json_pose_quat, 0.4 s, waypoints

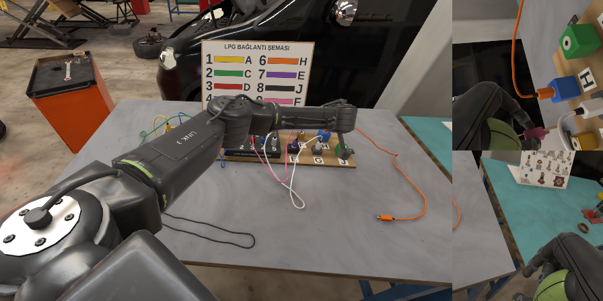R 494 -396 1037, 3 17 -98, 98 -17 0, 12, tips 15 28 124, 15 66 125, 6 44 74, -10 40 66, -21 39 60. L 744 168 931, 35 69 -64, -89 46 1, 1, tips 15 -35 124, 16 -57 125, 7 -45 63, -10 -43 55, -22 -42 51. Base. Head 39 45. Camera 87 49 1375, 55 44 -71, 63 -78 0
{"right": {"position": [0.494, -0.396, 1.037], "rotation": [0.054, -0.763, -0.640, -0.068], "gripper": 0.012, "thumb": [0.015, 0.028, 0.124], "index": [0.015, 0.066, 0.125], "middle": [0.006, 0.044, 0.074], "ring": [-0.010, 0.040, 0.066], "little": [-0.021, 0.039, 0.060]}, "left": {"position": [0.744, 0.168, 0.931], "rotation": [0.362, -0.470, 0.773, 0.225], "gripper": 0.001, "thumb": [0.015, -0.035, 0.124], "index": [0.016, -0.057, 0.125], "middle": [0.007, -0.045, 0.063], "ring": [-0.010, -0.043, 0.055], "little": [-0.022, -0.042, 0.051]}, "base": [0.000, 0.000, 0.000], "head": [0.680, 0.790]}

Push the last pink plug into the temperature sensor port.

{"right": {"index": [0.014, 0.066, 0.125], "middle": [0.006, 0.044, 0.075], "ring": [-0.010, 0.041, 0.066], "little": [-0.021, 0.039, 0.059]}, "left": {"position": [0.738, 0.193, 0.909], "rotation": [0.364, -0.471, 0.774, 0.214], "gripper": 0.000, "thumb": [0.019, -0.065, 0.111], "index": [0.022, -0.029, 0.110], "middle": [0.007, -0.045, 0.062], "ring": [-0.010, -0.043, 0.056], "little": [-0.021, -0.041, 0.051]}}
